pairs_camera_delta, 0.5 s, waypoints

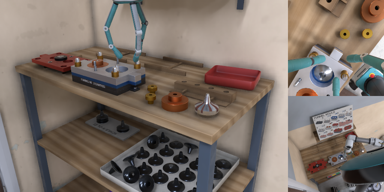R -36 -117 786, 4 90 43, -61 37 -71, 49, tips 0 -31 199, 27 16 199, -27 16 199. Base. Camera 311, -2 -92 -39

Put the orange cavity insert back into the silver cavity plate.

position x=+111 y=+84 z=-87 rotation rx=-2.6 ry=+1.7 rz=+1.7 grip=+1 thumb thumb_x=+0 thumb_y=+0 thumb_z=+0 index index_x=+1 index_y=+0 index_z=+0 middle middle_x=+1 middle_y=+0 middle_z=+1 | base forward=+0 left=+0 turn_left=+0.0
